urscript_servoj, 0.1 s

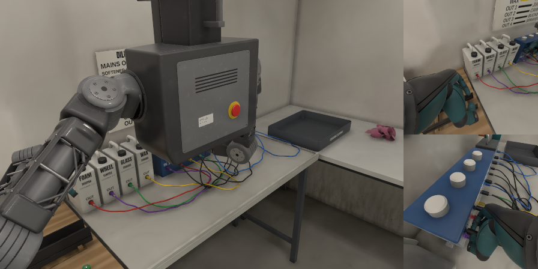R joints 2 12 -15 101 -10 -86 116, 506 -245 107, 38 33 -86, 3 -94 -35, 0, tips 14 39 105, 18 61 108, 7 45 63, -10 43 56. L joints -50 51 24 141 60 -57 29, 297 273 248, -20 -41 -89, -98 8 18, 11, tips 17 -29 106, 17 -66 108, 7 -43 74, -10 -40 66. Torso joints 546. Base. Camera -588 515 789, 68 -62 -39, -69 -73 -3
servoj([0.0320, 0.2105, -0.2687, 1.7579, -0.1774, -1.4947, 2.0238]) # right
rq_move(255) # right
set_thumb([0.014, 0.039, 0.105]) # right
set_index([0.018, 0.061, 0.108]) # right
set_middle([0.007, 0.045, 0.063]) # right
set_ring([-0.010, 0.043, 0.056]) # right
servoj([-0.8677, 0.8927, 0.4218, 2.4592, 1.0508, -0.9910, 0.5120]) # left
rq_move(227) # left
set_thumb([0.017, -0.029, 0.106]) # left
set_index([0.017, -0.066, 0.108]) # left
set_middle([0.007, -0.043, 0.074]) # left
set_ring([-0.010, -0.040, 0.066]) # left
set_torso([0.546])
set_base([0.000, 0.000, 0.0000])

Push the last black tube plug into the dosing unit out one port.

servoj([0.0175, 0.2146, -0.2673, 1.7738, -0.1787, -1.4867, 2.0205]) # right
rq_move(252) # right
set_thumb([0.014, 0.037, 0.105]) # right
set_index([0.018, 0.063, 0.108]) # right
servoj([-0.8665, 0.8935, 0.4214, 2.4582, 1.0512, -0.9908, 0.5119]) # left
rq_move(226) # left
set_thumb([0.016, -0.029, 0.106]) # left
set_index([0.017, -0.065, 0.108]) # left
set_middle([0.007, -0.044, 0.073]) # left
set_ring([-0.010, -0.040, 0.065]) # left
set_base([0.000, 0.000, -0.0002])
